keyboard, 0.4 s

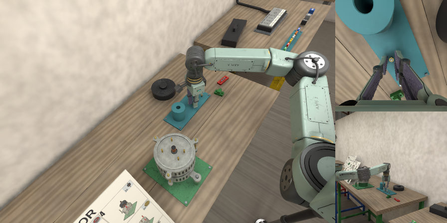R 57 665 552, 0 100 0, -36 0 93, 17. Base. Camera 700, -8 79 60, 100 10 0

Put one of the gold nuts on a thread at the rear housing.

> x9
